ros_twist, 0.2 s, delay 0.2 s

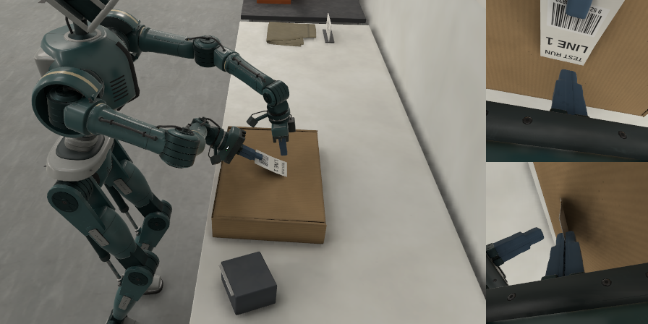R 533 -34 923, 89 -1 -46, -46 -1 -89, 0. L 614 -26 948, 17 0 -99, 0 100 0, 0. Base. Camera 556 -1205 1811, -5 79 -61, 100 7 1

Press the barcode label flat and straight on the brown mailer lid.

right_twist: {linear: {x: -0.004, y: 0.001, z: -0.016}, angular: {x: 0.00, y: 0.08, z: 0.00}}
right_gripper: {position: 0.000}
left_twist: {linear: {x: 0.000, y: -0.003, z: -0.034}, angular: {x: 0.00, y: 0.00, z: 0.00}}
left_gripper: {position: 0.000}
cmd_vel: {linear: {x: 0.000, y: 0.000}, angular: {z: 0.00}}
